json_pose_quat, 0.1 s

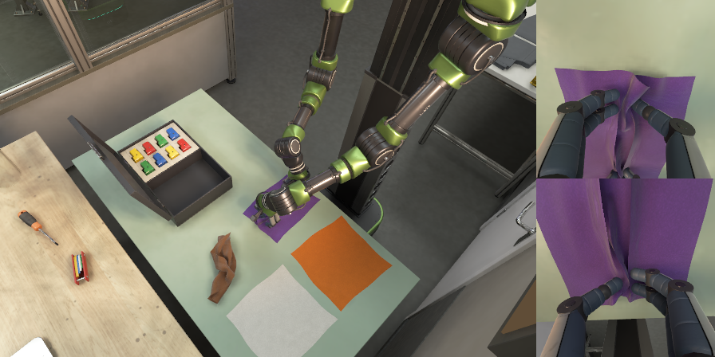R 403 -9 865, 1 0 -100, 6 -100 0, 10, tips 0 -12 142, 12 15 144, -12 15 144. L 575 3 866, 0 0 -100, 5 -100 0, 16, tips 0 16 144, 12 -16 145, -12 -16 145. Base. Camera 1015 444 2084, -39 -39 -83, -74 67 3
{"right": {"position": [0.403, -0.009, 0.865], "rotation": [0.002, 1.000, 0.028, 0.003], "gripper": 0.010, "thumb": [0.000, -0.012, 0.142], "index": [0.012, 0.015, 0.144], "middle": [-0.012, 0.015, 0.144]}, "left": {"position": [0.575, 0.003, 0.866], "rotation": [0.002, -1.000, -0.027, -0.001], "gripper": 0.016, "thumb": [0.000, 0.016, 0.144], "index": [0.012, -0.016, 0.145], "middle": [-0.012, -0.016, 0.145]}, "base": [0.000, 0.000, 0.000]}

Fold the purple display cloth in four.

{"right": {"gripper": 0.005, "thumb": [0.000, -0.011, 0.142], "index": [0.012, 0.012, 0.144], "middle": [-0.012, 0.012, 0.144]}, "left": {"position": [0.574, 0.003, 0.864], "rotation": [0.002, -1.000, -0.027, 0.000], "gripper": 0.004, "thumb": [0.000, 0.011, 0.142], "index": [0.012, -0.011, 0.144], "middle": [-0.012, -0.012, 0.144]}}
